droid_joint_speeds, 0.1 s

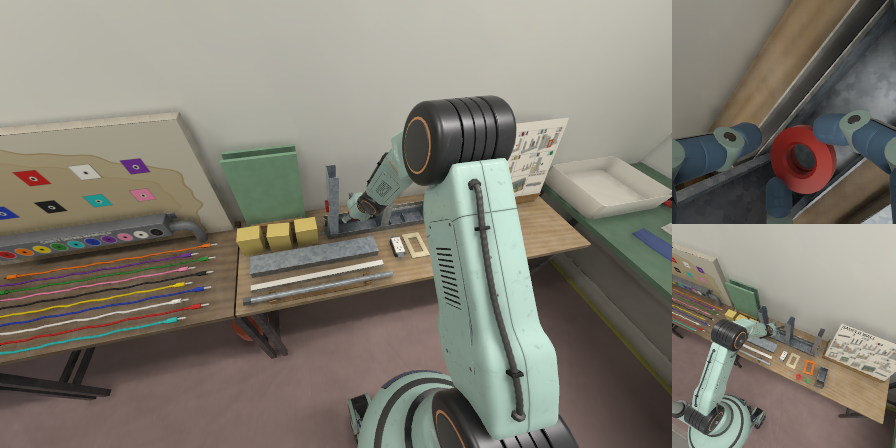R joints 2 41 106 -39 -9 -148, 628 6 105, 58 8 -81, -80 -9 -59, 40, tips 0 -24 145, 28 13 146, -27 11 146. Torso joints 311. Base. Head -12 50. Camera 45 194 759, 63 -13 -77, -21 -98 0

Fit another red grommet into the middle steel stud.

[0.01, -0.09, 0.20, 0.56, -0.06, 0.46, 0.82, 0.000, 0.000, 0.000, 0.000, 0.000, 0.000, 0.000, 0.000, 0.000, 0.000, 0.000, 0.000, 0.00, 0.00, 0.00]
